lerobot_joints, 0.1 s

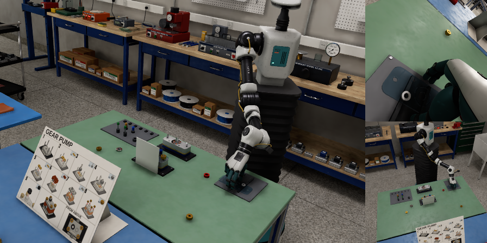R joints 33 -5 49 -33 -57 52, 612 -242 29, 0 0 -100, 78 -62 0, 68, tips 15 5 125, 23 88 126, 6 88 125, -10 40 66, -21 39 59. Torso joints 451. Base. Camera 1889 -559 905, -90 4 -43, 0 100 9
{"j1.pos": 33.4, "j2.pos": -5.0, "j3.pos": 49.1, "j4.pos": -33.1, "j5.pos": -56.7, "j6.pos": 52.3, "grip.pos": 71, "thumb_x.pos": 15.0, "thumb_y.pos": 5.0, "thumb_z.pos": 124.9, "index_x.pos": 23.4, "index_y.pos": 88.3, "index_z.pos": 125.6, "middle_x.pos": 6.3, "middle_y.pos": 88.2, "middle_z.pos": 125.5, "ring_x.pos": -9.6, "ring_y.pos": 40.0, "ring_z.pos": 65.8, "little_x.pos": -21.4, "little_y.pos": 38.8, "little_z.pos": 59.3, "t1.pos": 450.9, "forward.pos": 0.0, "left.pos": 0.0, "turn_left.pos": 0.0}

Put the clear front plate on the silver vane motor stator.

{"j1.pos": 33.6, "j2.pos": -4.9, "j3.pos": 47.3, "j4.pos": -33.6, "j5.pos": -55.3, "j6.pos": 53.3, "grip.pos": 71, "thumb_x.pos": 14.9, "thumb_y.pos": 5.1, "thumb_z.pos": 124.9, "index_x.pos": 23.4, "index_y.pos": 88.5, "index_z.pos": 125.5, "middle_x.pos": 6.5, "middle_y.pos": 87.7, "middle_z.pos": 125.5, "ring_x.pos": -9.6, "ring_y.pos": 40.0, "ring_z.pos": 65.8, "little_x.pos": -21.2, "little_y.pos": 39.0, "little_z.pos": 59.1, "t1.pos": 450.9, "forward.pos": 0.1, "left.pos": 0.0, "turn_left.pos": 0.0}
